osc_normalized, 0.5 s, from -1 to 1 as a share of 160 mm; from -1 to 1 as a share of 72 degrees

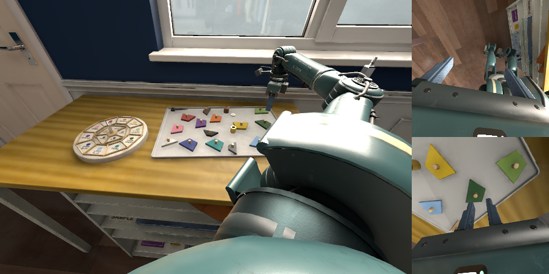R 245 -741 94, 0 0 -100, 14 -99 0, 25. L 276 312 423, 0 0 -100, 0 -100 0, 110. Base. Head -52 40. Camera 82 -67 447, 47 -60 -64, -79 -61 0

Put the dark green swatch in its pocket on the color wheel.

[-0.023, 0.071, -0.153, 0.000, 0.000, 0.000, 0.54, 0.000, 0.000, 0.000, 0.000, 0.000, 0.000, -1.00, 0.000, 0.000, 0.000, 0.000, 0.000]
